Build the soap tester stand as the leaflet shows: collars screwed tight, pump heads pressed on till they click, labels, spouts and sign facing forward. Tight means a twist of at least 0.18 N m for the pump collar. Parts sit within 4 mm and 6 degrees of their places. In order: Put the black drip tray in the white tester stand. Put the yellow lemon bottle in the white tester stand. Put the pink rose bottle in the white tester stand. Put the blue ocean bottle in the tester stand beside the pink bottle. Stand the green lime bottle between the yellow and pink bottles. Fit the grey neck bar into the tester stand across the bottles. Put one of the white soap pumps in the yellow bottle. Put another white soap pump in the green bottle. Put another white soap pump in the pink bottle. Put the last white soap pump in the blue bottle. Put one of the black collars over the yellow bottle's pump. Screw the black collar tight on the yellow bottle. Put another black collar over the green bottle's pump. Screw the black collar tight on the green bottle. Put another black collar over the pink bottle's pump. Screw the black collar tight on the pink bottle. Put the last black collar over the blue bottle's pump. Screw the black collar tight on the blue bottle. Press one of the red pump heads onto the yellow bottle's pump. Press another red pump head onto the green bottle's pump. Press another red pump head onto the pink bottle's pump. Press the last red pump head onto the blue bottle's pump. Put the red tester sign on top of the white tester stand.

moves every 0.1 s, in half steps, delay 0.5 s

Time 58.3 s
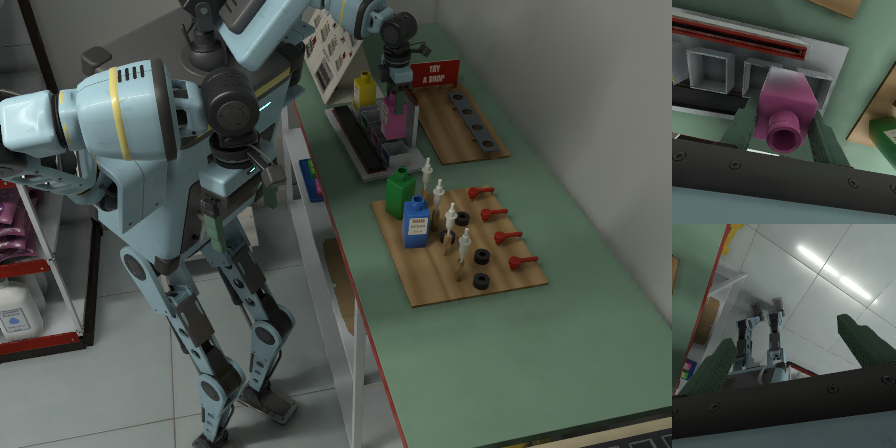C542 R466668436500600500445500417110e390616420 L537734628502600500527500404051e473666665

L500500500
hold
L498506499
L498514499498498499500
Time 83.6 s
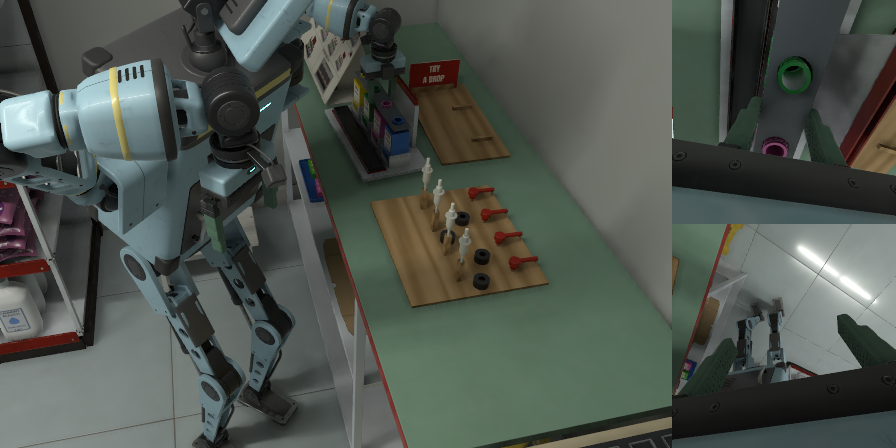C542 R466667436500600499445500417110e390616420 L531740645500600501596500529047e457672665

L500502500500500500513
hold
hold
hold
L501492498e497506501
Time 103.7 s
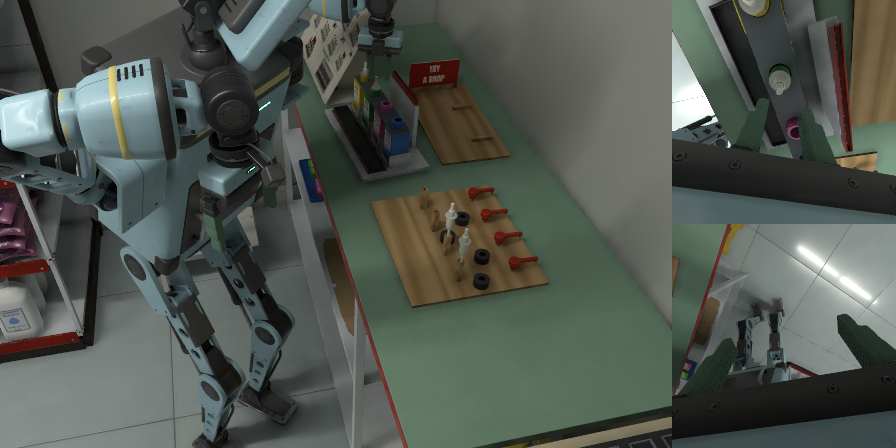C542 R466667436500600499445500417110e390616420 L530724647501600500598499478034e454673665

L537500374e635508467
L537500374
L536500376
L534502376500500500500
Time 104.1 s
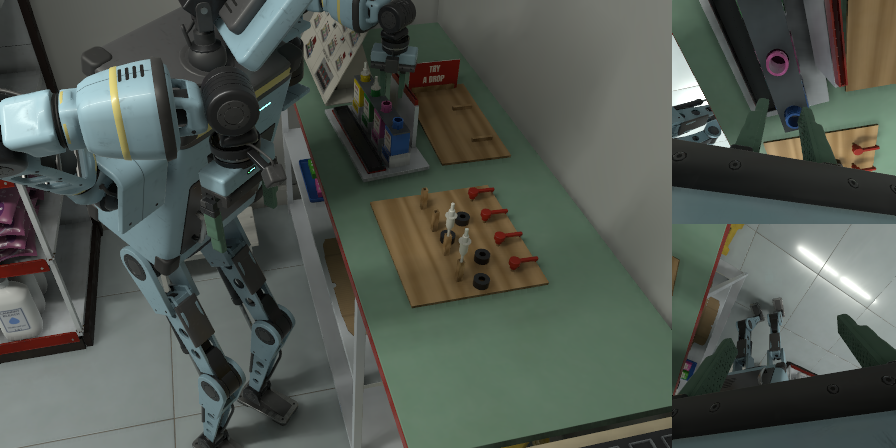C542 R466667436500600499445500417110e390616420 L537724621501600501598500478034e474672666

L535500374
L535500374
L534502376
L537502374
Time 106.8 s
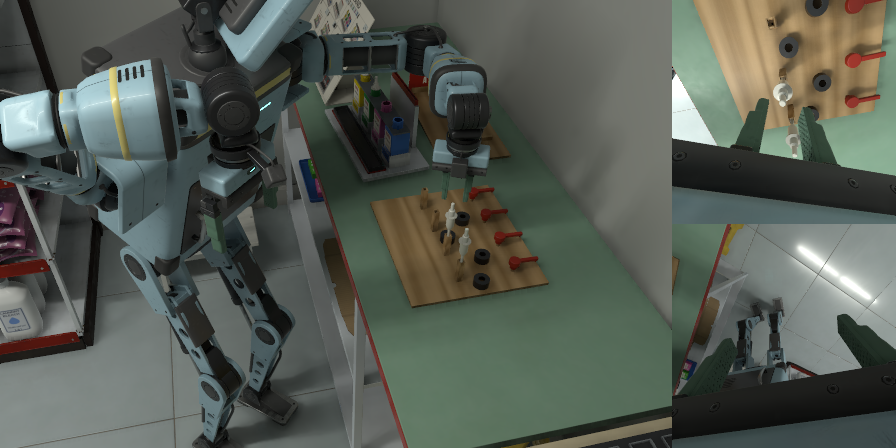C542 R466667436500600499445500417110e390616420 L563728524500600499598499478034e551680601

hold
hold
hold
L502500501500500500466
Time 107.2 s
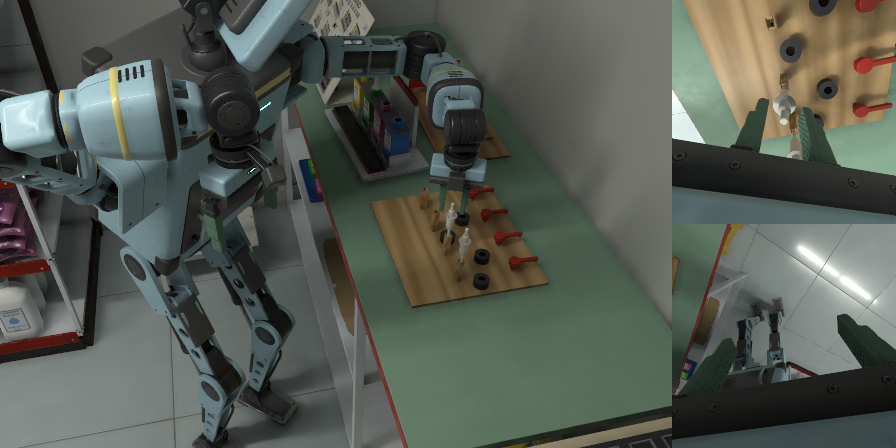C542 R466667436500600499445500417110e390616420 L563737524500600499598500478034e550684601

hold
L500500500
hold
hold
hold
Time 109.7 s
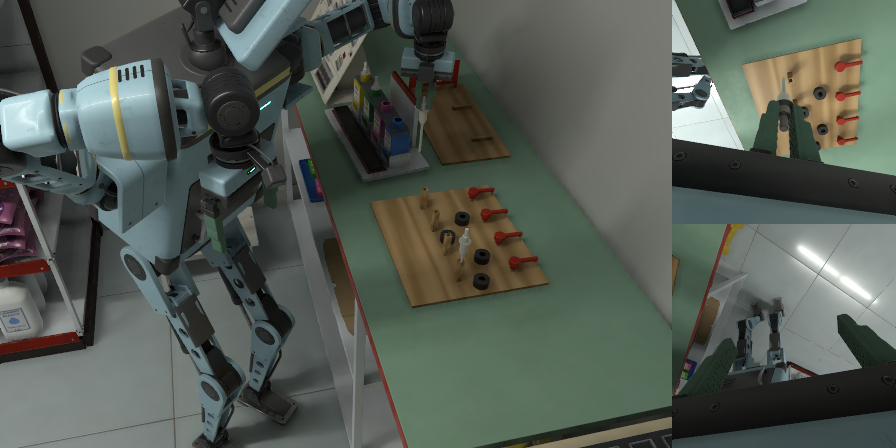C542 R466667436500600500445500417110e390616420 L549701578501600500598498478013e526672644

L468498614e366442520
L472498605e381438505
L479498582e411452496
L486498555503500499500e450478495
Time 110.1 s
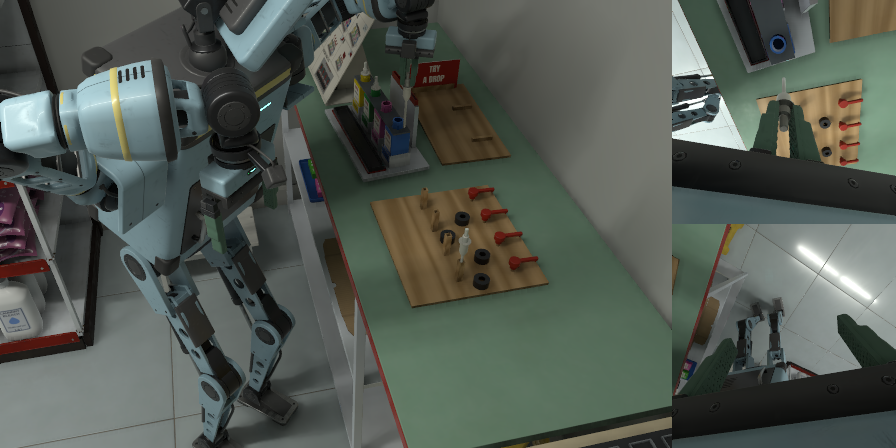C542 R466668436500600500445500417110e390616420 L542702604501600499598499478013e500675660

L492500529e475496498
hold
hold
hold
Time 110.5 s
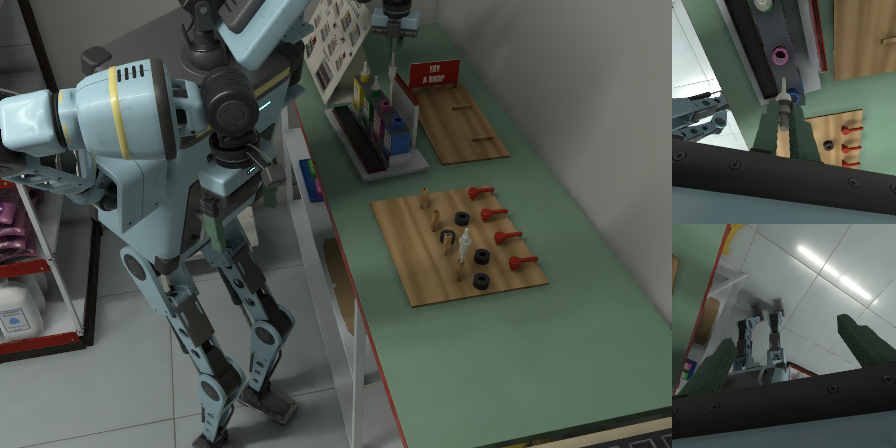C542 R466667436500600499445500417110e390616420 L535701628500600500598500478013e471664665

L500500500
hold
L502508501502500501500
L504518502504500500500
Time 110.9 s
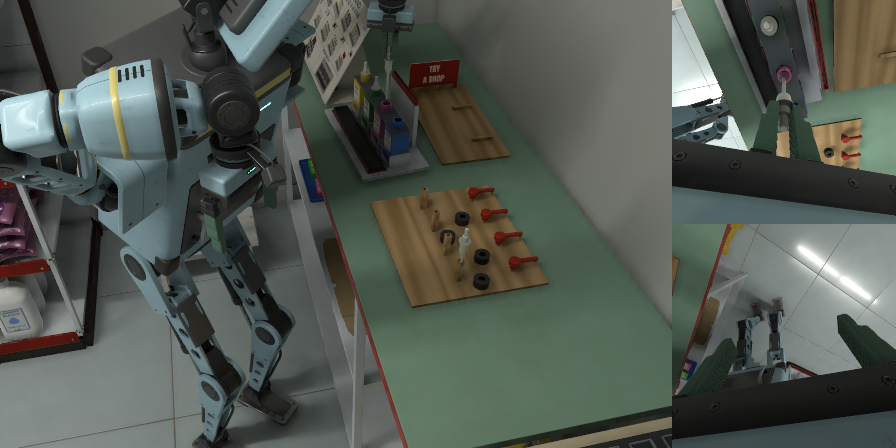C542 R466667436500600499445500417110e390616420 L534701634501600501598499478013e464661665

L502534501
L499548502
L500562500
L500572500e497516503
L499576502e498518504
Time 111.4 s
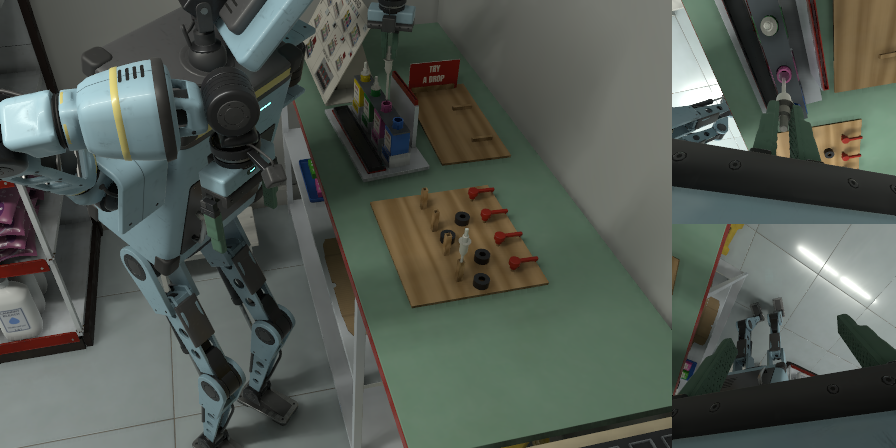C542 R466667436500600499445500417110e390616420 L534702634501600501598500478013e464661665

L500574500e501512503
L498566499e504508502
L498556499e504508500
L500538500
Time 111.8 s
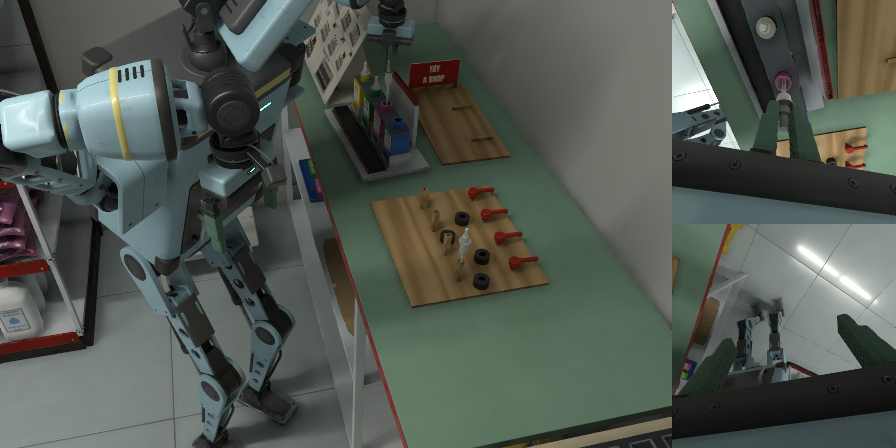C542 R466667436500600499445500417110e390616420 L534712634501600503598500478013e463662665

L500522500
L500508500
hold
hold
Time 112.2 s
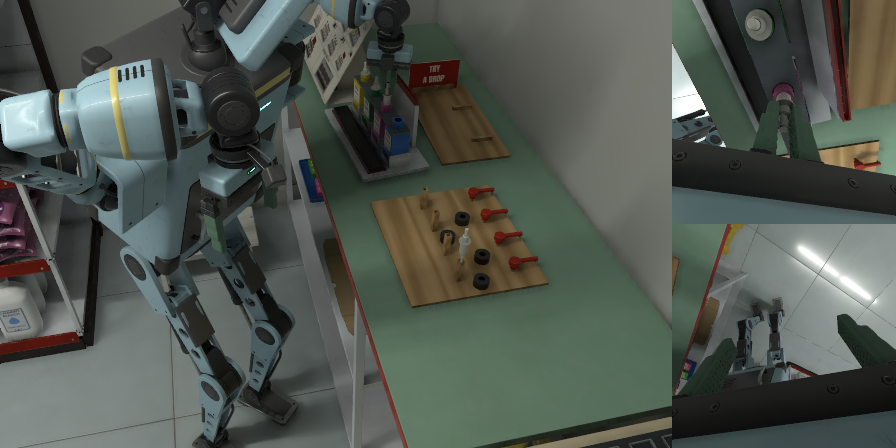C542 R466667436500600499445500417110e390616420 L534728634501600502598500478013e464665665

L500502500500500500521
hold
hold
hold
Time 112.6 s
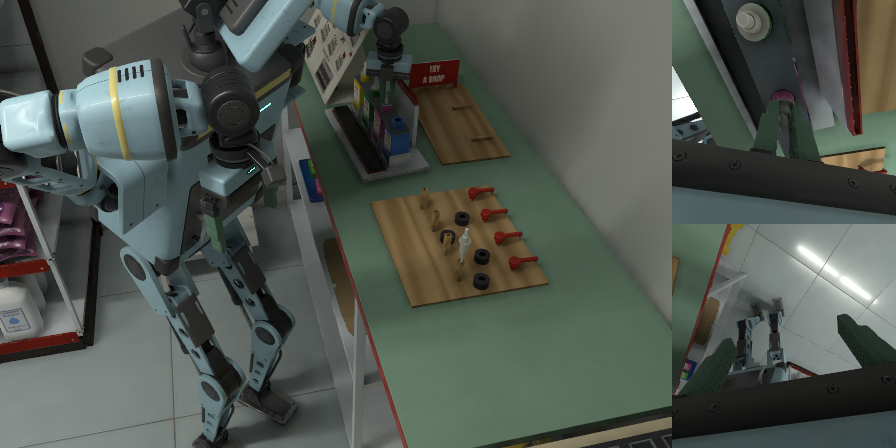C542 R466667436500600499445500417110e390616420 L534734634501600502598499478013e465665665

L500488500
L500470500
L503458488
L509454467e521500502
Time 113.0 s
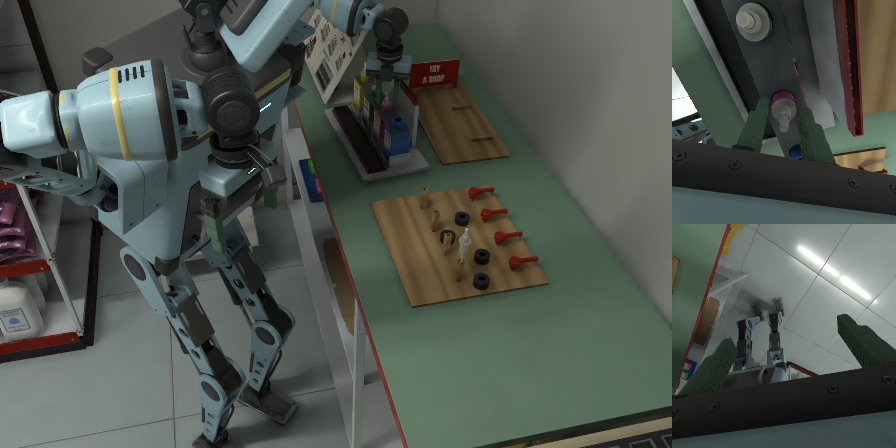C542 R466667436500600499445500417110e390616420 L534734634501600502598499478034e464665665

L517464438499502502500e549504503
L525482409499504502500e581506499
L531498389500506500500e608512490
L533502377500506500500e623518484
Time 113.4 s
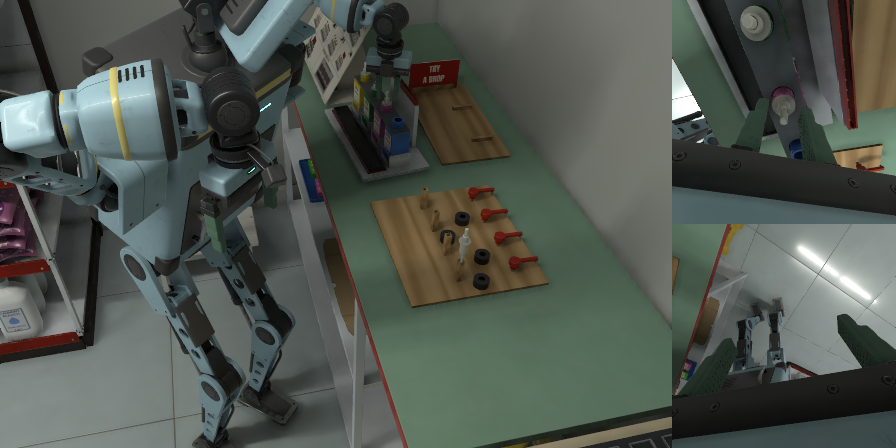C542 R466667436500600499445500417110e390616420 L534730634501600502598499478034e464665665

L534500376500504500500e633520471
L534500376500504500500e638528455
L535502374498506499500
L535500374498506499500
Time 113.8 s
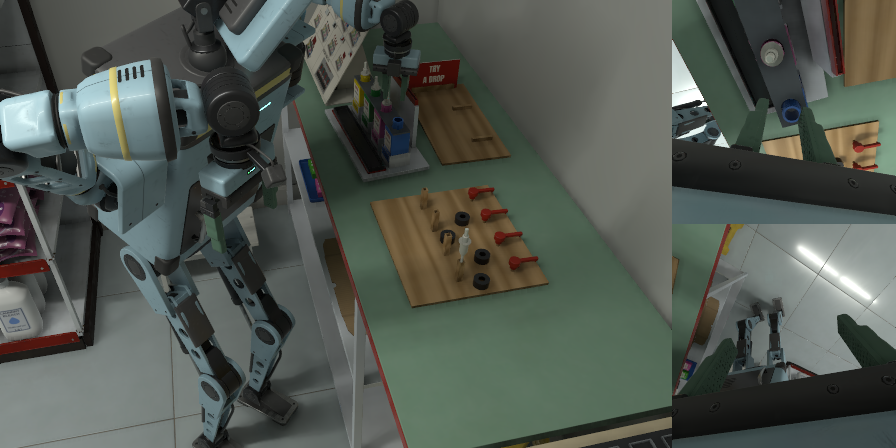C542 R466668436500600499445500417110e391616420 L538724618501600502597500476034e474665665

L532500375
L533500373500504500500
L533502373498506499500
L533502373498506499500e583524387
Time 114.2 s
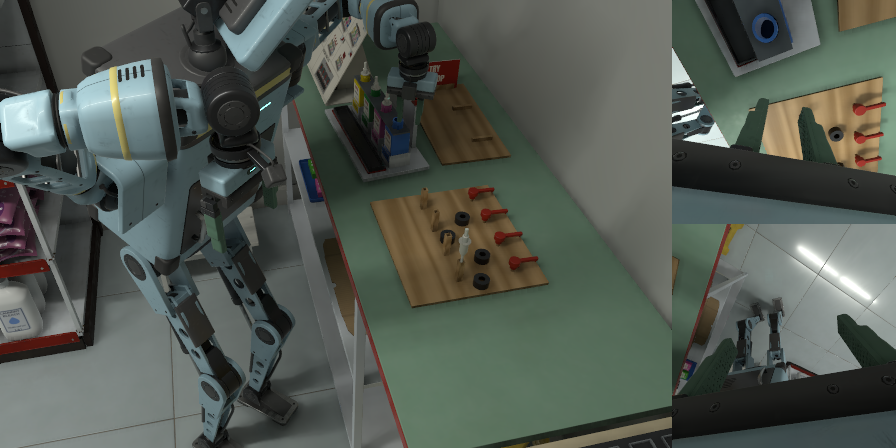C542 R466667436500600499445500417110e390616420 L546724591501600502596500472034e503670659

L532500375498506499500e570516382
L532500375498506499500e558512381
L534502376
L535502374498504499500
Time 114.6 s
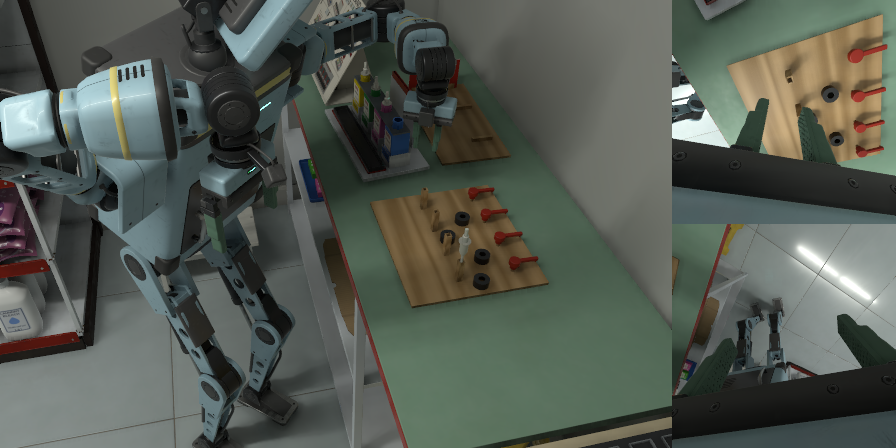C542 R466667436500600499445500417110e390616420 L553724563501600501595500469034e530678639

L533504379498506499500
L529510389499506497500
L526514411499504497500
L518514440
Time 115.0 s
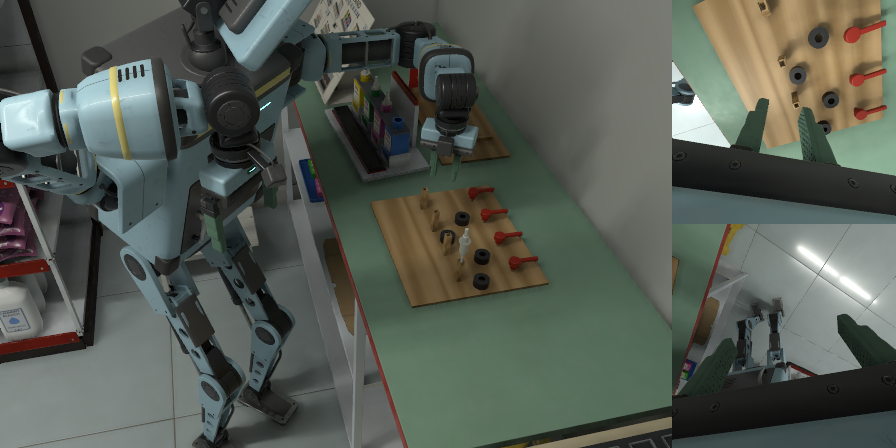C542 R466667436500600499445500417110e390616420 L560724535500600500594500465034e547682613

L510508470
hold
hold
L502502501
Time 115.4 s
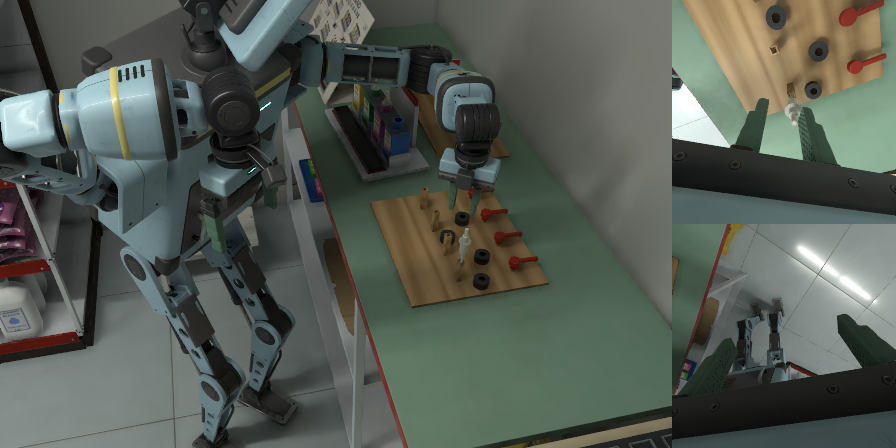C542 R466667436500600499445500417110e390616420 L566725509500600500593500462034e552684587

hold
L500506500
L499514502498502499500
L498530504e501508509
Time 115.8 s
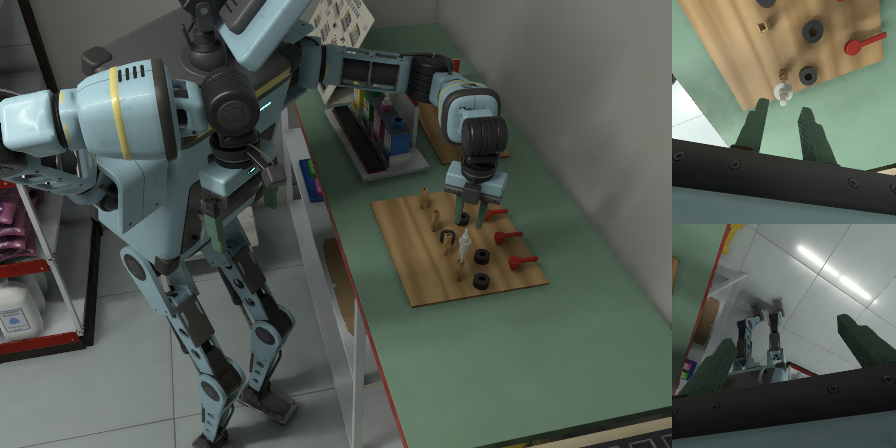C542 R466667436500600499445500417110e390616420 L568727503500600500592500462034e552685578

L499548502e500516506
L500550500e497520503
L500538500
L500520500
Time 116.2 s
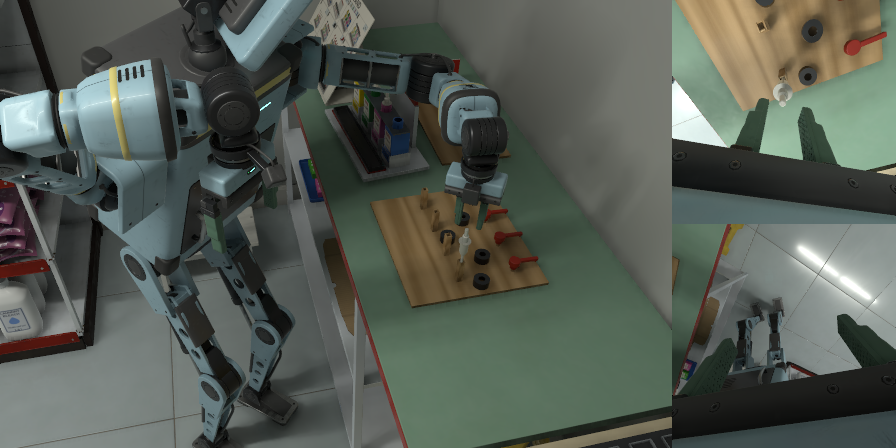C542 R466667436500600499445500417110e390616420 L568728503501600499592499462034e552685578

hold
L500502500
hold
hold
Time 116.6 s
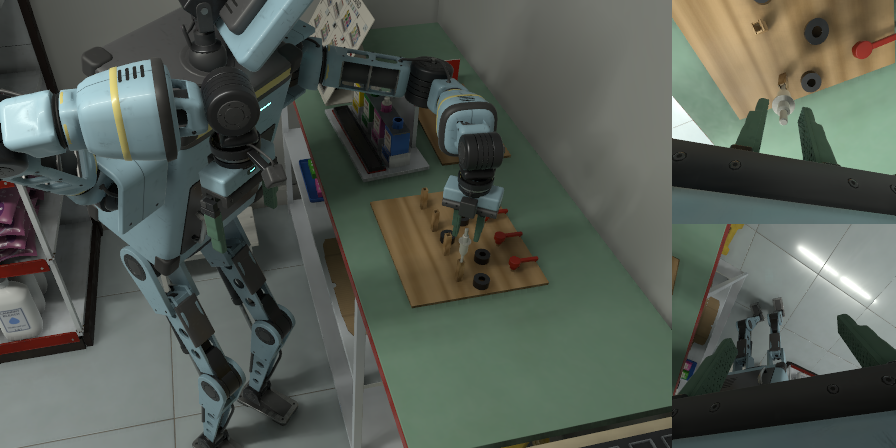C542 R466667436500600499445500417110e390616420 L568737503501600499592499461034e552688579

L500500500500500500466
hold
hold
hold
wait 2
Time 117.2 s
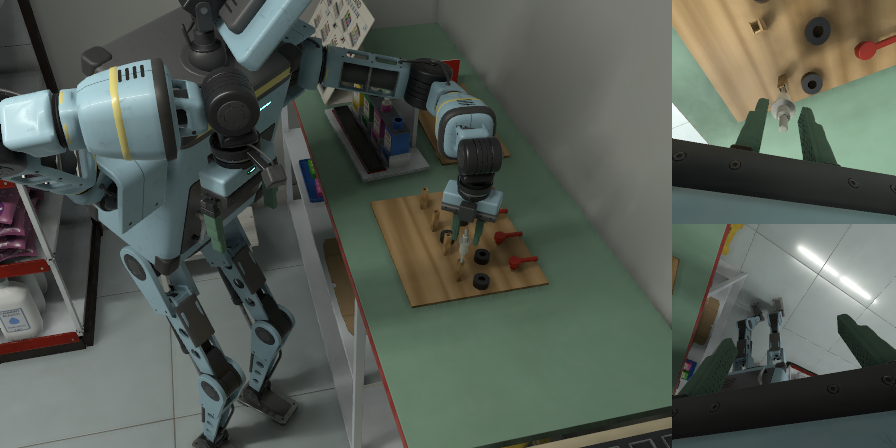C542 R466667436500600499445500417110e390616420 L568739503501600499592499461034e552690580

L500490500
L500472500
L500446500
L500416500
L499398508
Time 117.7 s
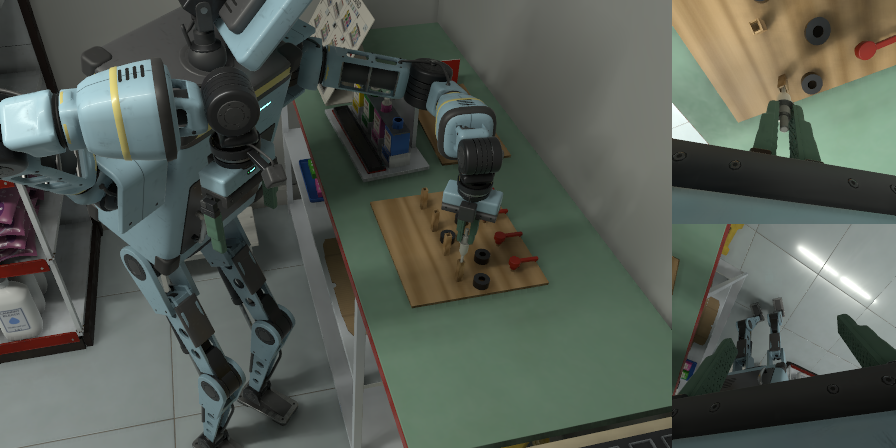C542 R466667436500600499445500417110e390616420 L568739503501600499592499461012e552690580

L493392523e505438515
L488400551e502426546
L481412583e495420580
L474438604501498503500e487438601
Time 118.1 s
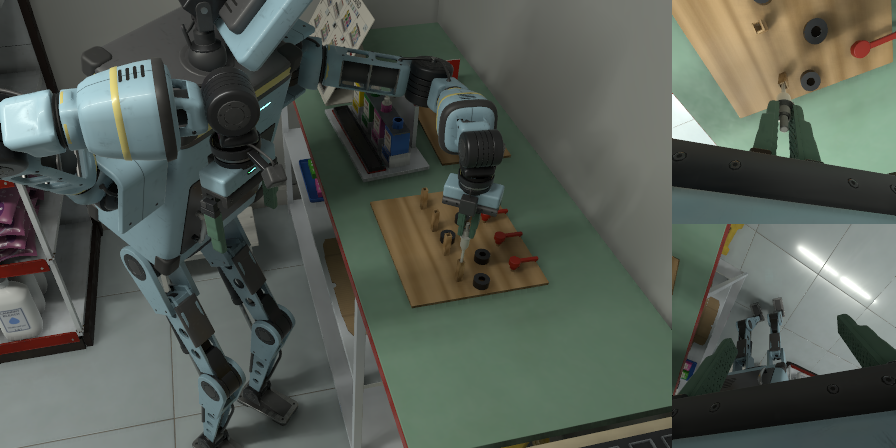C542 R466667436500600499445500417110e390616420 L568733503501600499592499461012e552687580

L470468615e479474615
L467492621e472502616
L469500621e462512618
L469500621e453512615
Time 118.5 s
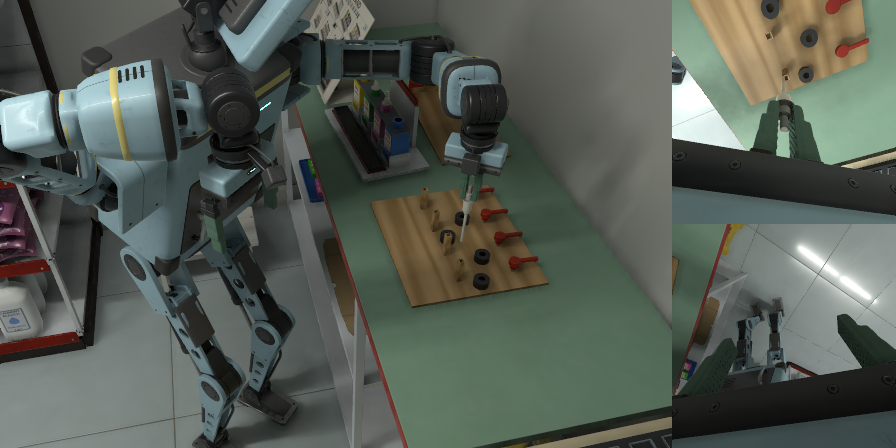C542 R466667436500600500445500417110e390616420 L566710509502600499592498461012e553674584

L469502621e443516613
L467500621e432514606
L469502623501500503500e422516604
L469502621
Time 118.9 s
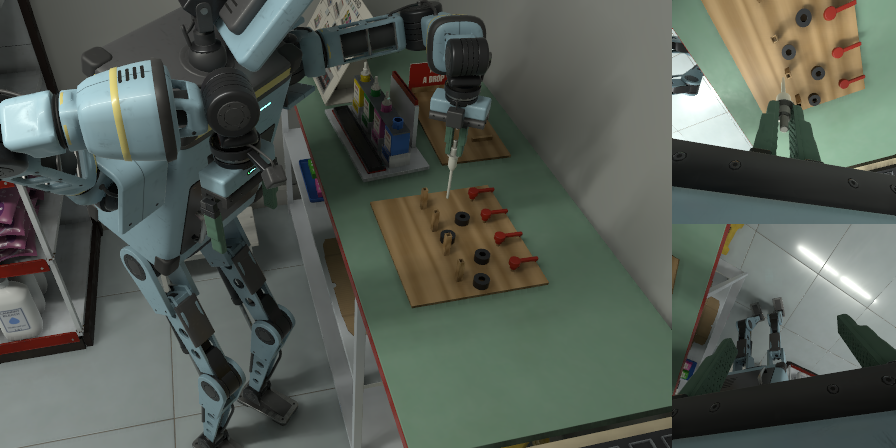C542 R466668436500600500445500417110e390616420 L560702533501600499592498462012e548667608

L467504621
L469498621
L469500621
L470500615
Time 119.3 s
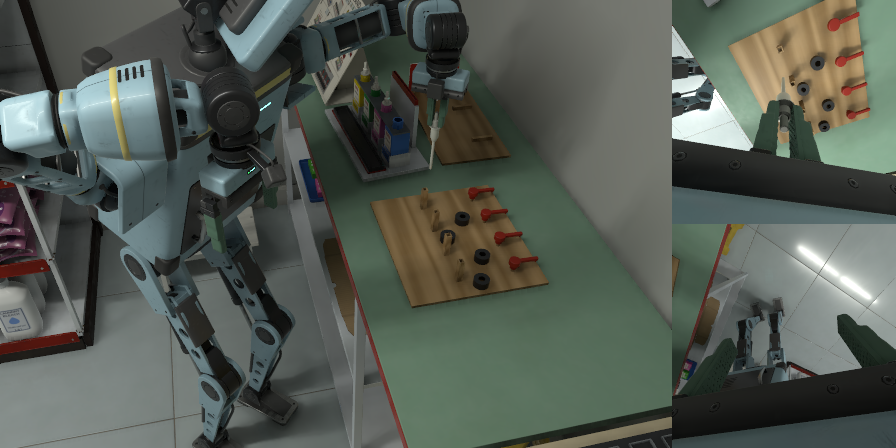C542 R466667436500600500445500417110e390616420 L554701560502600499592498462012e536670632

L472500605e390496547
L478500584e404478534
L486500555e434472518
L494500530e464484509
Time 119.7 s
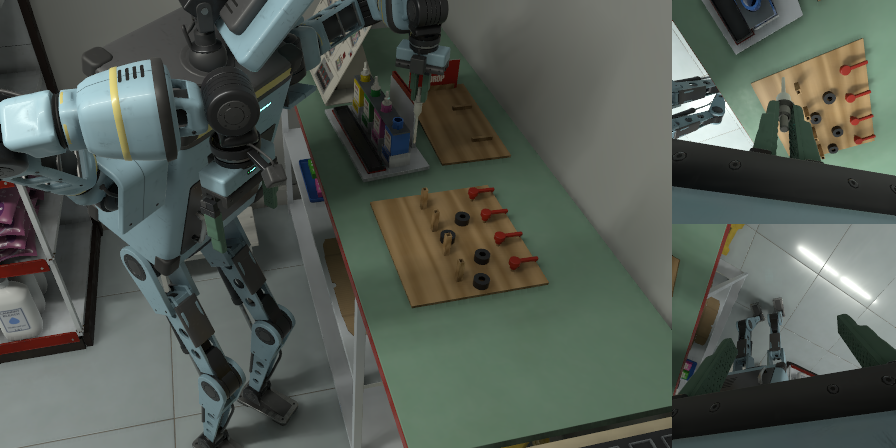C542 R466667436500600499445500417110e390616420 L547702587501600499592499462012e515674652

Le485494505
L501500503
L500500500500500500500
hold
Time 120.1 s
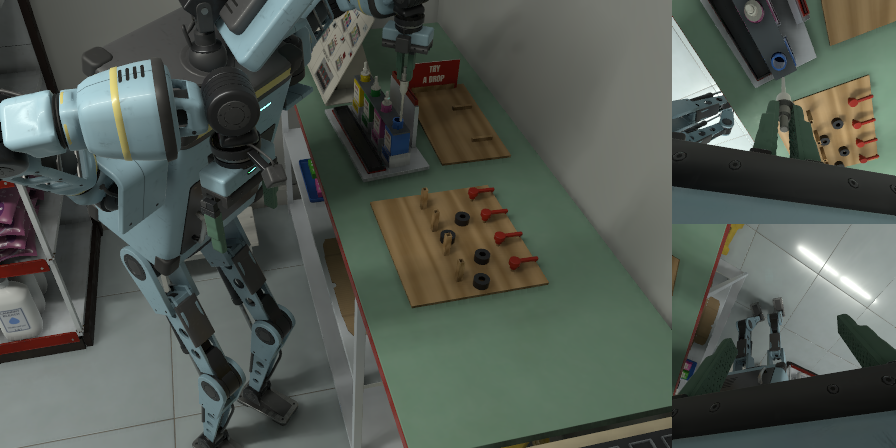C542 R466667436500600499445500417110e390616420 L541702609501600500592499462012e492674663

L499504502
L500510504499500497500e487492501
L500524504e477486503
L499540502e480486502
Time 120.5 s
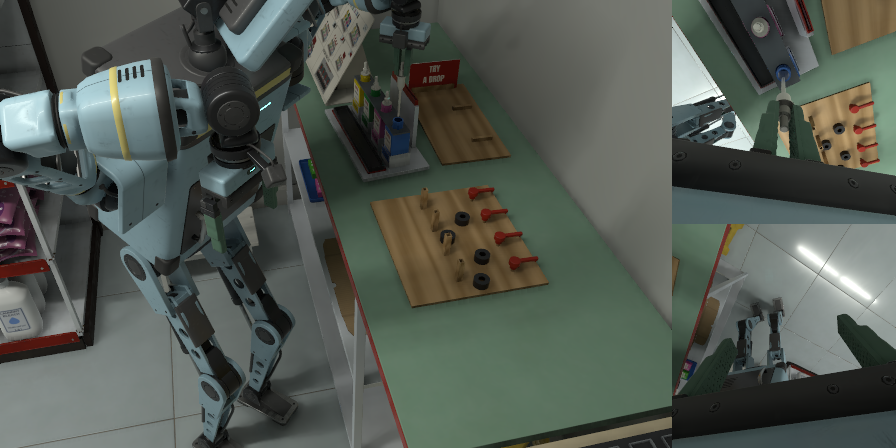C542 R466667436500600499445500417110e390616420 L540702613501600500592499462012e487672664

L500556500
L500568500
L500574500
L497576501501500498500
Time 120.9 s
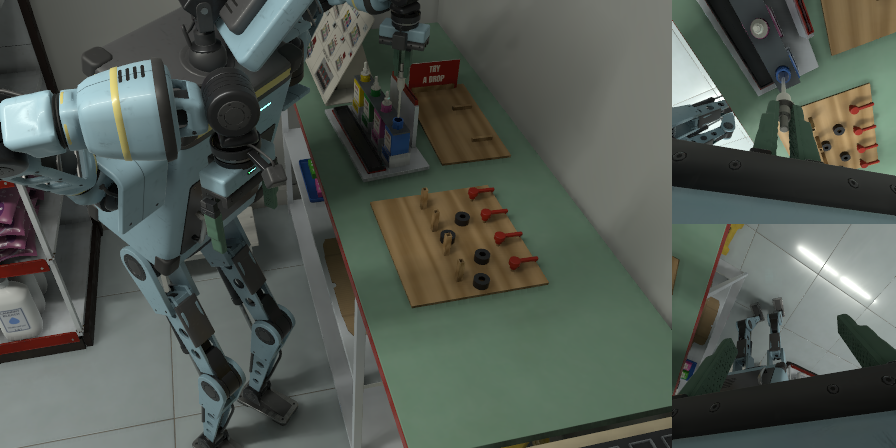C542 R466667436500600499445500417110e390616420 L540704614502600500592498462012e486671664

L497570501e498504499
L500560500e502508501
L500546500
L500530500
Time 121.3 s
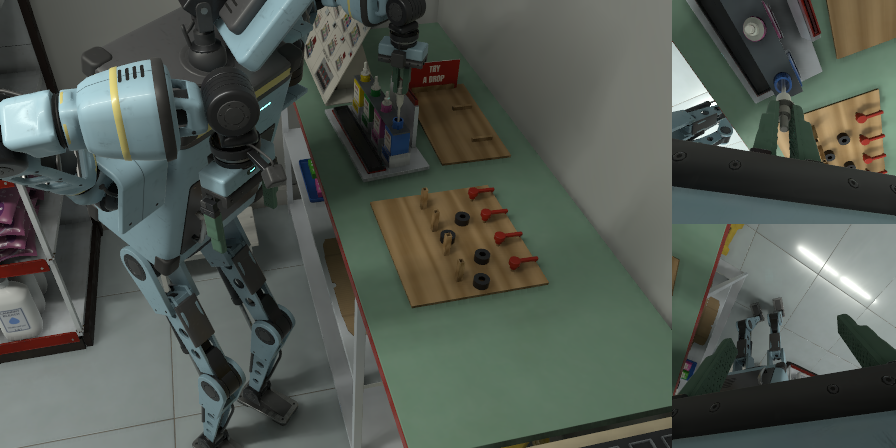C542 R466667436500600499445500417110e390616420 L541717614501600500592499461012e482669665

L500514500
L500504500
hold
hold
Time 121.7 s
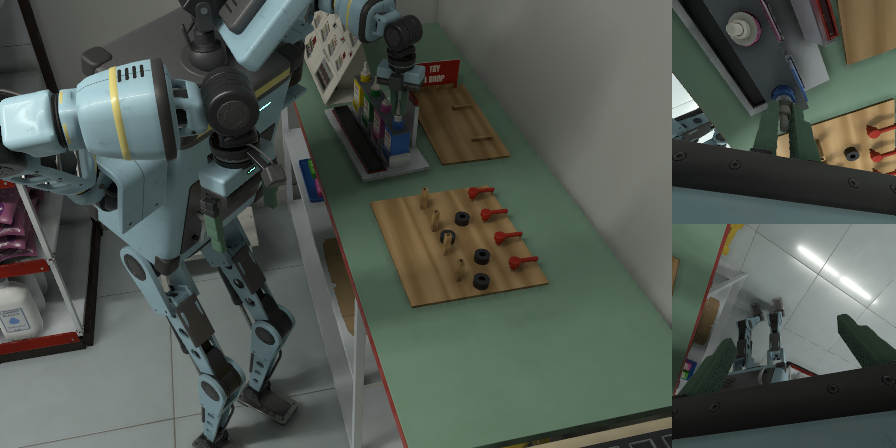C542 R466667436500600499445500417110e390616420 L540731614502600500592498461012e481669665

L500500500500500500536
hold
hold
hold
hold
